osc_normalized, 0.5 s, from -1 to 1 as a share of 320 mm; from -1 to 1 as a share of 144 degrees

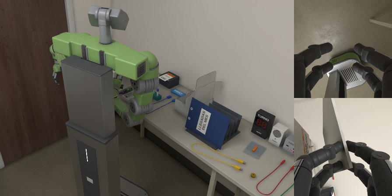R 493 298 150, 88 44 19, -10 -21 97, 0, tips 18 -6 146, 18 9 147, -18 9 146, -18 -6 145. L 234 622 106, 0 0 -100, 90 -44 0, 33, tips 18 25 147, 18 -25 147, -18 -25 147, -18 25 147. Base. Camera -985 -892 1198, 70 45 -55, 55 -83 2

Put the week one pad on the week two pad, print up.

[-0.005, 0.005, -0.127, 0.002, -0.003, 0.000, 1.00, 0.000, 0.000, 0.000, 0.000, 0.000, 0.000, 0.000, 0.000, 0.000, 0.000, 0.000, 0.000, 0.000, 0.000, 0.000, 0.000, 0.000, 0.000, 0.47, 0.000, 0.000, 0.000, 0.000, 0.000, 0.000, 0.000, 0.000, 0.000, 0.000, 0.000, 0.000, 0.000, 0.000, 0.000]
